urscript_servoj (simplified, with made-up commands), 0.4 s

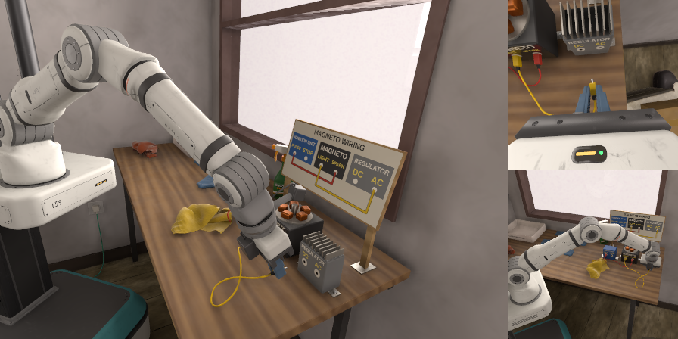R joints 14 59 65 28 48 -77, 790 -97 70, 26 29 -92, 72 -69 -1, 11. Torso joints 390. Base. Camera 863 -562 449, -25 90 -35, 96 28 5
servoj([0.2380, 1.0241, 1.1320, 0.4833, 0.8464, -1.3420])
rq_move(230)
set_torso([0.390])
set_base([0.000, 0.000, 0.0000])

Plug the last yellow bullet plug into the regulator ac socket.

servoj([0.1993, 1.1663, 0.8915, 0.4460, 0.9136, -1.2535])
rq_move(255)
